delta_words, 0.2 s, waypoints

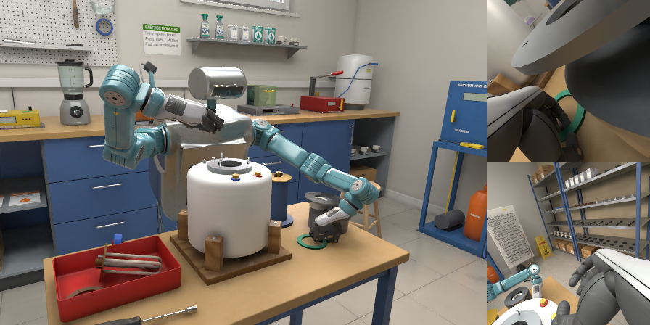R -81 137 822, 39 57 72, 88 0 -48, 16, tips 17 25 106, 17 69 108, 6 44 74. L 282 548 1036, -1 100 -1, 100 1 2, 3, tips 18 -33 106, 19 -59 107, 6 -43 73. Base. Camera 1243, 1 26 97, 100 -3 0

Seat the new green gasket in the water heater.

R right 1 open 1t500500500i500500500m500500500 L right 1 up 3 away 1 tipaway 0 close 3t500497499i500504499m500500497 B500500500
